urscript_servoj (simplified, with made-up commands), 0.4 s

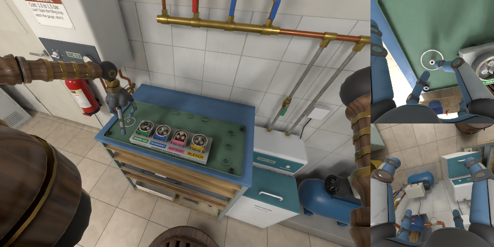R joints 1 96 83 95 -96 -96 -130, 517 -704 260, 0 0 -100, 84 54 0, 195, tips 0 -110 179, 109 0 179, 0 109 179, -109 0 179. L joints 75 101 -112 101 -83 66 -38, 601 552 65, 0 0 -100, 50 -87 0, 25, tips 0 22 179, 145 0 159, 0 -23 179, -145 0 158. Torso joints 346. Base. Camera 112 26 709, 63 21 -75, 32 -95 0
right: servoj([0.0256, 1.6698, 1.4480, 1.6632, -1.6793, -1.6835, -2.2735])
right: rq_move(0)
right: set_thumb([0.000, -0.110, 0.179])
right: set_index([0.109, 0.000, 0.179])
right: set_middle([0.000, 0.109, 0.179])
right: set_ring([-0.109, 0.000, 0.179])
left: servoj([1.3159, 1.7570, -1.9583, 1.7698, -1.4507, 1.1531, -0.6579])
left: rq_move(222)
left: set_thumb([0.000, 0.022, 0.179])
left: set_index([0.145, 0.000, 0.159])
left: set_middle([0.000, -0.023, 0.179])
left: set_ring([-0.145, 0.000, 0.158])
set_torso([0.346])
set_base([0.000, 0.000, 0.0000])

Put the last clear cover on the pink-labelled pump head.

left: servoj([1.3146, 1.7546, -1.9636, 1.7733, -1.4606, 1.1468, -0.6480])
left: set_index([0.146, 0.000, 0.158])
set_base([0.000, 0.000, -0.0002])
